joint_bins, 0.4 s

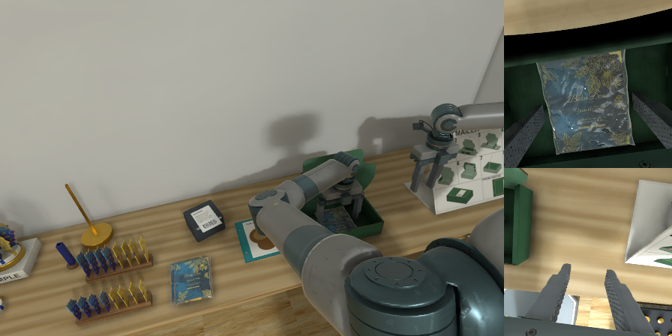R joints 85 49 -97 108 83 -80 60, 577 -272 942, 1 0 -100, -1 -100 0, 50. L joints 63 11 -82 76 64 -86 64, 626 1 805, -1 0 -100, -1 -100 0, 128. Torso joints 782. Base. Camera -53 408 1645, 79 -12 -60, -22 -97 -8

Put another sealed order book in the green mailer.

128 128 128 128 128 128 128 100 140 153 134 161 142 114 133 255 128 128 128 128
